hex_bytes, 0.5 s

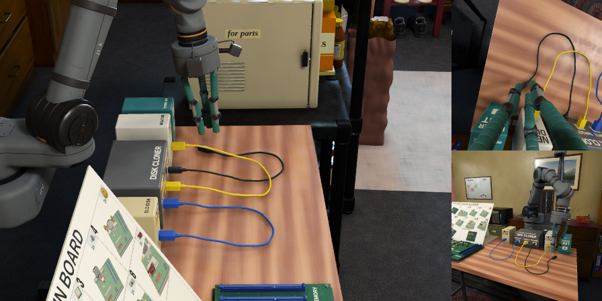R -52 810 1419, 14 99 -9, 85 -16 -50, 22. Camera 1727, -1 52 85, 100 2 0

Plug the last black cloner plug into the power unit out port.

7D780D8F781680B823D3E
